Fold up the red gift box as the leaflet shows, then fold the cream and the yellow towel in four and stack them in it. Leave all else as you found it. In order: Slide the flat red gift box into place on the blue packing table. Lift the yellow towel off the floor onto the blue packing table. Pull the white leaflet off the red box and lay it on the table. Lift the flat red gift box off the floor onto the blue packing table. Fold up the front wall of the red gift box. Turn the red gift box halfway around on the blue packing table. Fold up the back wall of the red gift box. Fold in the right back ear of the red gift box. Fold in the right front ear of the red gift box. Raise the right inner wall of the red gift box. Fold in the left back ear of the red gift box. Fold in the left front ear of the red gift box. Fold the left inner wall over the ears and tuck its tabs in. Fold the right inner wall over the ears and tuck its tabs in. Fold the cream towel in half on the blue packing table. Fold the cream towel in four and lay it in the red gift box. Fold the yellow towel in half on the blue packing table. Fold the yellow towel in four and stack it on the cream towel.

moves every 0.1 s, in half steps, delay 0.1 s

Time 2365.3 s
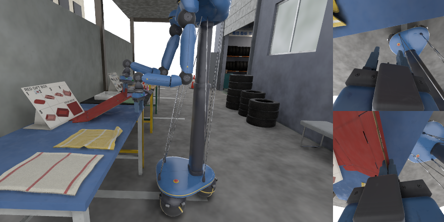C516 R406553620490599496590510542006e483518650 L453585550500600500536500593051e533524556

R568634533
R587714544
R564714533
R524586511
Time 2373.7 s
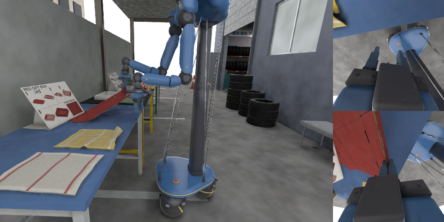C516 R415571625491599496590510542006e496522655 L453585550500600500536500593051e533525556

R546670523
R502498499
R464342480
R426282462
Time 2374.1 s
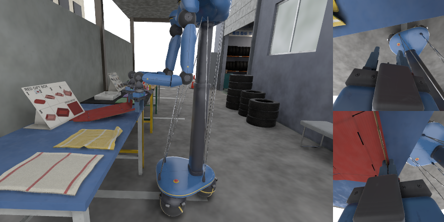C516 R418575627489599496590511542006e499523656 L453585551500600499536500593051e533524556

R403290452
R465426482
R556602528
R590704545
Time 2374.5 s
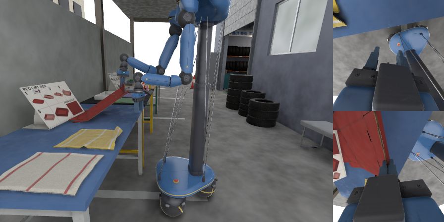C516 R412562623491600497590510542006e491521653 L452585550501600500536500593051e533525556

R570724536
R534624516
R489434493
R447306472
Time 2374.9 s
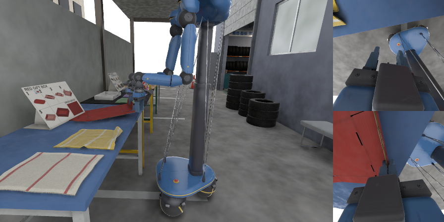C516 R420582628489599496590511542006e501523657 L453584551500600499536501593051e533524556

R413276456
R420332460
R501498502
R576650537
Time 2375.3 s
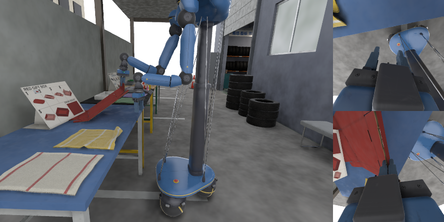C516 R408555622491600496590510542006e486519651 L453585550500600500536500593051e533524556

R586718543
R560706531
R515554509
R473370487
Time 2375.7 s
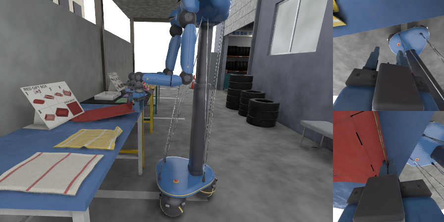C516 R422592629490599496590510542006e501523657 L454584551500600499536501593051e533524556

R430282464
R402278451
R449394476
R541568519
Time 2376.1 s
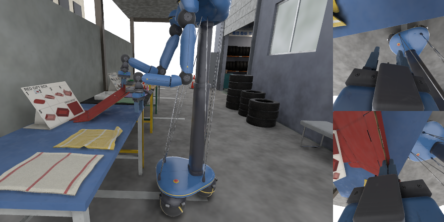C516 R407551621491599496590510542006e483518650 L453585550500600500536500593051e533524556

R587688544
R577722539
R549694526
R521604510
